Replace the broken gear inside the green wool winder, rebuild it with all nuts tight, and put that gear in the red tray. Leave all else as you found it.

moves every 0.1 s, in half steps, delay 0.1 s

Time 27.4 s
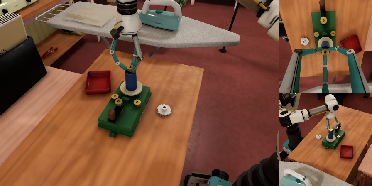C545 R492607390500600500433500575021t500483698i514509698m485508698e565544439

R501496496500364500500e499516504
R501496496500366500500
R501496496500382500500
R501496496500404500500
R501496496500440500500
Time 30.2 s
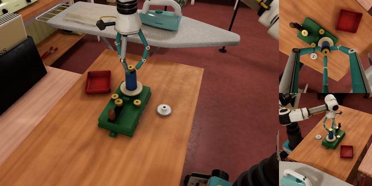C545 R492607389500600500536500593038t500475699i522513700m478512699e566541439

R503498496500638500500
R503498496500638500500
R502498498502638500500
R500498498502638500500e505474493
R500498498500636500500
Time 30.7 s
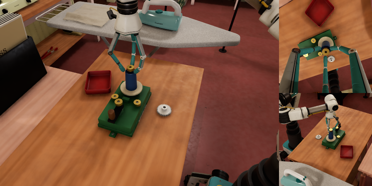C545 R492607390500600500598500519038t500475699i522513700m478512699e567538438

R501496496500636500500
R501498496500638500500e505480495
R500498498500638500500
R501498496500638500500
R503496496500636500500e505478493
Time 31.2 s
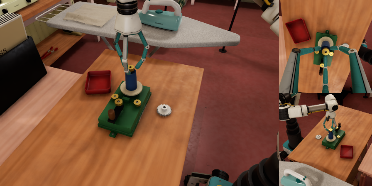C545 R492607390500600500569500427038t500475699i522513700m478512699e567533437

R501498496500638500500
R500498498500638500500
R500498498500638500500
R502496498500636500500e506474489
R503496496500624500500
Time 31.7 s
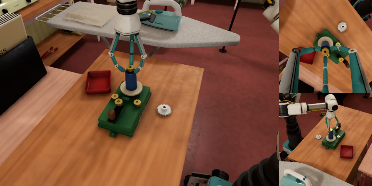C545 R492607390500600500476500403038t500475699i522513700m478512699e568528435

R501496496500600500500
R501498496500568500500
hold
R500498498500514500500
hold
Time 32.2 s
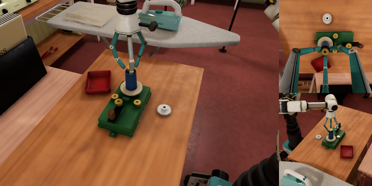C545 R492607390500600500421500439038t500475699i522513700m478512699e569523433

hold
hold
Rt500505500i495497500m504498500
R502496498500496500500t500510500i490494500m509495500
R503496496500486500500t500503500i499499500m501500500
R503496496500470500500t500505499i493496498m507496498
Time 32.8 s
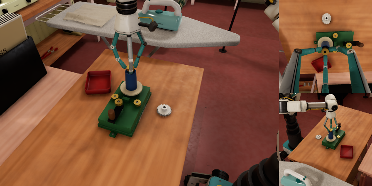C545 R492607390500600500421500439025t500481699i516509700m484509699e569523433

R503498496500436500500t500509497i488492495m511494496
R500498498500402500500t500515495i480489492m519489493
R500498498500376500500t500512496i486491494m515492495
R500498498500366500500t500510497i488493496m513493496e498526514
R498498498500362502500t500511497i485492495m515492495
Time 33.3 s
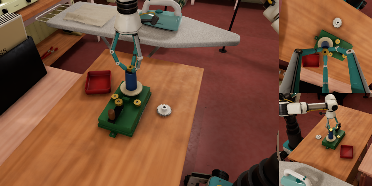C545 R492607390500600500468500405022t500482698i514508699m485508698e569527434

R500496498500362502500i486493495m514492495
R499498496500362500500t500512496i483491494m516491494
R499498496502362500500t500514495i481490492m518490493
R499498496502362500500t500515495i480489492m519489493e497520508
R499496496500362500500
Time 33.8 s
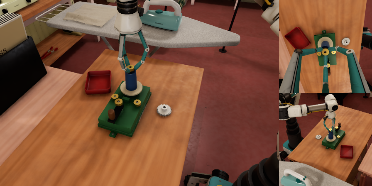C545 R492607390500600500563500422021t500483698i515508699m486509698e568532437

R501498496500364500500t500514496m518488493
R501498494500364500500
R501498494500362502500
R501498494500362500500
R501498494500362500500e499518506
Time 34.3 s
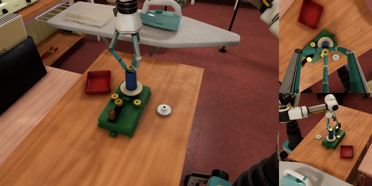C545 R492607390500600500599500510021t500483698i514508699m485509698e567536438

R501498494500362500500
R501496494500362500500
R501498494500362500500
R501498494500362500500
R503498494500362500500e501516506
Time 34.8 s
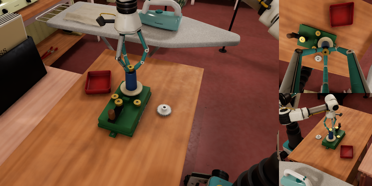C545 R492607390500600500545500589021t500484698i514509699m485509699e566540439

R503498496500362500500t500513496m520487492
R503498496500362500500t500511497i483490493m518489493
R503498496500362500500t500513496i481488492m520488492
R503498496500362500500t500511497i484490494m517490494
R503498496500362500500t500512496i482489493m519488492e499516504
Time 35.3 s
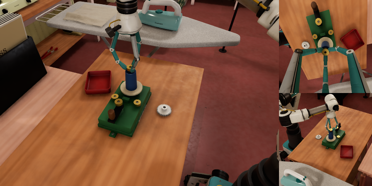C545 R492607390500600500449500586021t500483698i514509699m485509699e565544439

R503498496500362500500t500511497i484491494m517490494
R502498498500362500500t500508498i487493496m514491495
R500498498500366500500
R500498498500382500500t500509497i486491495m515491494
R500498498500404500500t500509497i487492495m514492495
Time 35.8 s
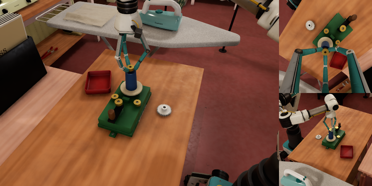C545 R492607390500600500400500504022t500482699i514509699m485508699e564547440

R500498498500440500500t500510497i486492495m515492495
Rt500509497i488493495m514493495
hold
R500498498502498500500i487493495
hold
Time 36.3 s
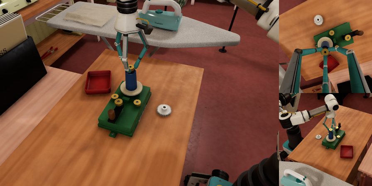C545 R492607390500600499405500470022t500482699i514508699m485508699e564548440

hold
Rt500505499i494497498m507496498
R500498498500504500500t500501500i500500501m501500500e502494500
R500498498500516500500t500499500i501500500m499500500
R500498498500536500500t500498500i501501500m499501500
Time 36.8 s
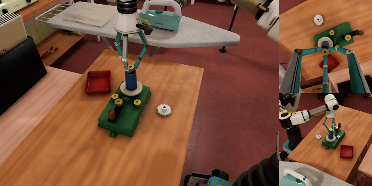C545 R492607390500600500404500471024t500481699i516509700m484509699e564548440

R501498496500570500500t500498500i501501500m498501500
R503498496500604500500t500497500i502502500m497501500
R503498496500626500500i503502500m497502500
R503498496500634500500t500498500i504502500m497502500e506488501
R500498498500636500500t500498500i503502500
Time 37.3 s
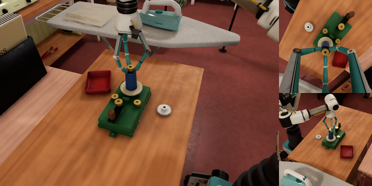C545 R492607390500600500405500532032t500477699i519511699m481511699e564546440

R500496498500636500500m498501500
R501496496500636500500i501501500
R501498496500636500500t500499501e506490501
R501498496500638500500
R502498498500634500500
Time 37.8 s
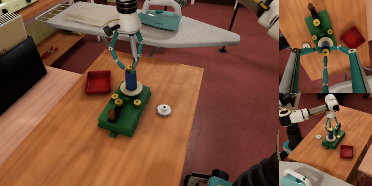C545 R492607390500600500475500597037t500475700i521512700m478512699e565544439

R502498498500612500500
R502498498500584500500e504492501
R501498496502550500500
hold
hold
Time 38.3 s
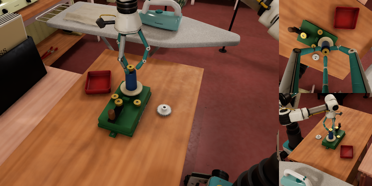C545 R492607390500600500541500591037t500475700i521512700m478512699e566541439

R502498498500502500500
hold
hold
Rt500507500i495497500m504498501
R501496496500496500500t500511500i491494500m509495501
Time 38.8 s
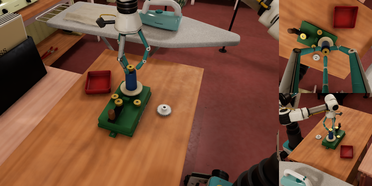C545 R492607390500600500542500591037t500475700i521512700m479512699e566541439

R501496496500486500500t500504499i496497499m503498499
R501496496500470500500t500509497i489494496m511494496
R501498496500436500500t500512495i484491494m514492494
R503498496500402500500i485491495
R502496498500378500500e499514504
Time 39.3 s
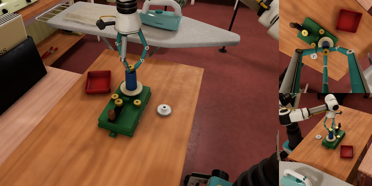C545 R492607389500600500520500598022t500483699i515510699m484508699e565541439

R502496498500368500500t500510497i487490495m514494496
R500496498500364500500
R500496498500364500500
R500496498500364500500e499516504
R501496496500364500500
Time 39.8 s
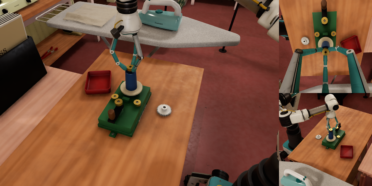C545 R492607390500600500432500573022t500483699i515508699m484508699e565545439

R500496498500364500500t500512496i485491494m516493494
R501496496500368500500t500514495i483490493m518491493
R501496496500392500500t500512496i485491494m515492494e500508502
R501494496500420500500t500513496i482490493m517491494
R501492496500452500500t500515495i480489492m519489493
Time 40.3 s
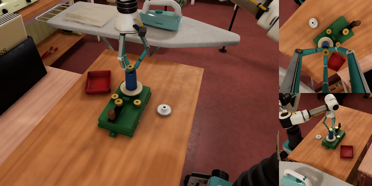C545 R492607390500600500400500491021t500484698i515508699m485509699e564547440

R501492496500472500500
Rt500512496i483491493m516491494
Rt500510497i486493495m513493495
hold
hold
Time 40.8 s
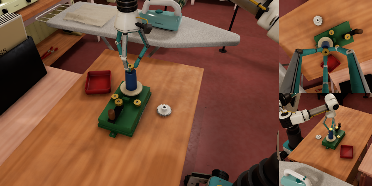C545 R492606390500600500404500474021t500484698i515508699m484509699e564547439

R501484496t500509497
R505470497500504500500
R522464499500514500500
R544474500500526500500t500509498i487493495m512493496
R574498505500536500500
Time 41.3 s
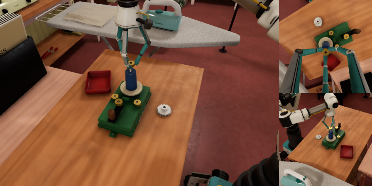C545 R494602390500600500402500478022t500484698i515508699m484509699e565545439

R596524504500542500500
R608550505500546500500
R608570505500546500500e582532550
R600584504500546498500t500510497i486493495m513493496e578536546
R592596503500546498500t500509497i487493495m512493496e571540538
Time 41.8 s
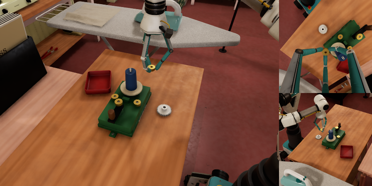C545 R514610391499600500400499509022t500483699i515508699m484509699e578548448

R581604501500546498500e560546531
R569610500500548500500e553552526
R551610499500548500500e542548520
R536604499500546500500
R522588499500538500500
